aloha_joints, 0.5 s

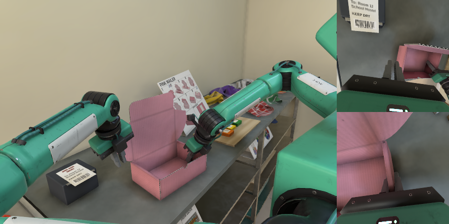R joints 106 34 -114 117 -114 67 -92, 589 -110 21, 48 2 -88, 4 -100 0, 9. L joints 104 52 -92 110 98 -75 64, 583 193 141, 23 -27 -93, 5 -96 29, 9. Torso joints 494. Base. Camera 19 463 501, 73 -60 -33, -65 -76 -4
[1.818, 0.905, -1.605, 1.922, 1.710, -1.309, 1.114, 0.08, 1.854, 0.585, -1.984, 2.034, -1.998, 1.174, -1.611, 0.08, 0.494, 0.000, 0.000, 0.000]

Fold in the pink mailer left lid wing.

[1.703, 0.787, -1.529, 1.508, 2.024, -1.335, 0.773, 0.00, 1.842, 0.582, -1.997, 2.045, -2.059, 1.172, -1.566, 0.00, 0.494, 0.000, 0.000, 0.001]
